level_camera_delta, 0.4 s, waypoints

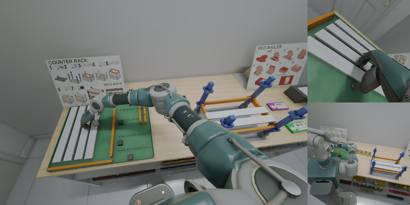R -352 644 325, 0 100 -1, -99 0 -13, 50, tips 15 14 124, 24 79 126, 6 79 126, -10 40 66, -22 39 60. Base. Head -19 52. Camera 1535, 0 79 62, 100 0 0

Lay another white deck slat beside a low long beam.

R498508500500500500501t500500500i500500500m500500500l500500500 B500500500
